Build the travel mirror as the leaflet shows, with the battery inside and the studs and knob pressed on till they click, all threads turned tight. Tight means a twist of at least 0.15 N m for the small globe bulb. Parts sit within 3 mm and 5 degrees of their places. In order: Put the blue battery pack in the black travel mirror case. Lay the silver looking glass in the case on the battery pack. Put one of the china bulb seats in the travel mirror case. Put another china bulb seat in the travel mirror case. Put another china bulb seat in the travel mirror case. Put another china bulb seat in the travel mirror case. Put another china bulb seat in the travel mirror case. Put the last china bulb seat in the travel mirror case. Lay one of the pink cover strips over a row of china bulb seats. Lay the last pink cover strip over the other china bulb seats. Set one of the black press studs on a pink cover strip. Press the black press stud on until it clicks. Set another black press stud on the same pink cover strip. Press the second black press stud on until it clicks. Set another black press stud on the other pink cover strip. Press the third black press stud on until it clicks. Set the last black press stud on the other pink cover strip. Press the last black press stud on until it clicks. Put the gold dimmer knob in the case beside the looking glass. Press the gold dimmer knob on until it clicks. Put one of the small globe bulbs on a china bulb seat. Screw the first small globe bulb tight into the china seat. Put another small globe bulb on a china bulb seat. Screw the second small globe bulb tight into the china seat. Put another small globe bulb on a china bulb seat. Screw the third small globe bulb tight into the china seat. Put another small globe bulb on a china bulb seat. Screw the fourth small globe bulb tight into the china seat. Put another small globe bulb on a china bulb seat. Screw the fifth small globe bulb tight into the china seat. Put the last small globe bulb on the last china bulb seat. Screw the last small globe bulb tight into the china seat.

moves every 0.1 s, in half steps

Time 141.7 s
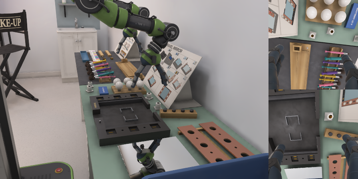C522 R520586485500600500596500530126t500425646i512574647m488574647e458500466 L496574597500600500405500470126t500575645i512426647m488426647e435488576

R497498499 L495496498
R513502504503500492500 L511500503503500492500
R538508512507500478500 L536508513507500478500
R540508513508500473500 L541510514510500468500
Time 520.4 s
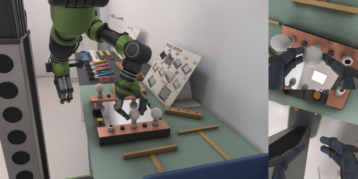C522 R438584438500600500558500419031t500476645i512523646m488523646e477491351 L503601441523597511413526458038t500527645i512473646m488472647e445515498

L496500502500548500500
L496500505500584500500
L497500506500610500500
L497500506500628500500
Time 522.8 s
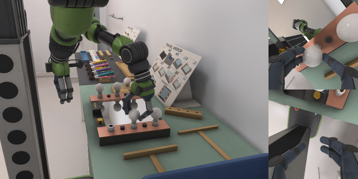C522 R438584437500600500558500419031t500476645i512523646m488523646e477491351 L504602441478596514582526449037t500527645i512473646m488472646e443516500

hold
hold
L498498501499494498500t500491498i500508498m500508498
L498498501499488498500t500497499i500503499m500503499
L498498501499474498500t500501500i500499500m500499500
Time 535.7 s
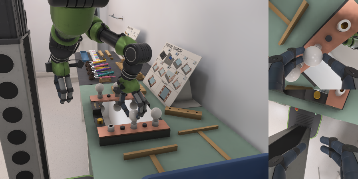C522 R438584437500600500558500419031t500476645i512523646m488523646e477491351 L503602442519596481429527565037t500527645i512473646m488473646e446515498

L502498504502644499500
L504498503502644499500
L504498503502644499500
L503498501502644499500
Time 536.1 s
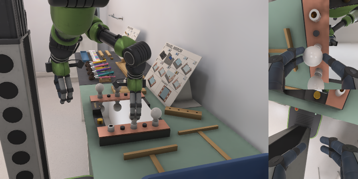C522 R438584437500600500558500419031t500476645i512523646m488523646e477491351 L504602442499596474501526596037t500527645i512473646m488473646e446515497

L503498501502644499500
L502500499502644499500
L502500499500644500500
L501498497499646498500
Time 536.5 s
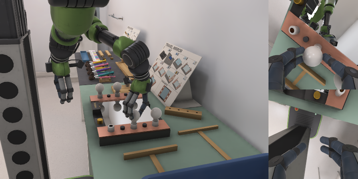C522 R438584437500600500558500419031t500476645i512523646m488523646e477491351 L504602442479596484573527563037t500527645i512473646m488473646e445515497

L501498497499644498500
L500498496499640498500
L499498498499624498500
L499498498499602498500
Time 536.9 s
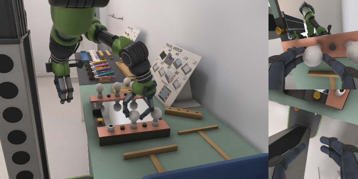C522 R438584437500600500558500419031t500476645i512523646m488523646e477491351 L504602441473596503596527492037t500527645i512473646m488473646e444516499

L500498500499570498500
L498498501499538498500
hold
hold
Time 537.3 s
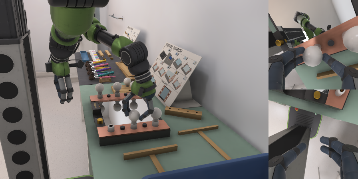C522 R438584437500600500558500419031t500476645i512523646m488523646e477491351 L504602441475597509592526470037t500527645i512473646m488473646e443516499

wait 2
Lt500493499i500506499m500506499
Lt500501500i500501500m500501500
Lt500501500i500499500m500499500
Lt500502500i500497500m500497500
Lt500503500i500496500m500496500
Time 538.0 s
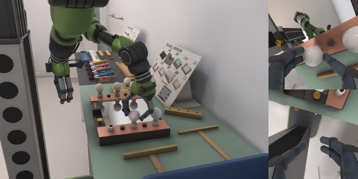C522 R438584437500600500558500419031t500476645i512523646m488523646e477491351 L504602441476597509592526470041t500530645i512471647m488471647e443516499

Lt500505500i500495500m500494500
hold
Lm500497500
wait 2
L498496501
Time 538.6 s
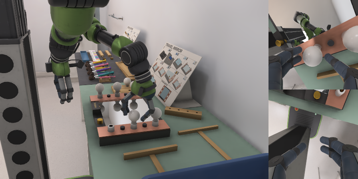C522 R438584437500600500558500419031t500476645i512523646m488523646e477491351 L504602441476597509592526470051t500534645i512467647m488466647e443516499

L498492501
L498484501
L496478502
R508502498496510497500 L497464506496496497500
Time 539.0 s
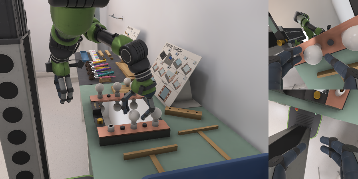C522 R438584437500600500558500419031t500476645i512523646m488523646e477491351 L504600441476597509592526470051t500534645i512467647m488466647e443516500

R528508490487526493500 L496446513487490493500
R545510483481540490500 L494434532477472494500
R551506480477548490500 L493432556467448497500
R551502480475552491500 L491442577462428504500
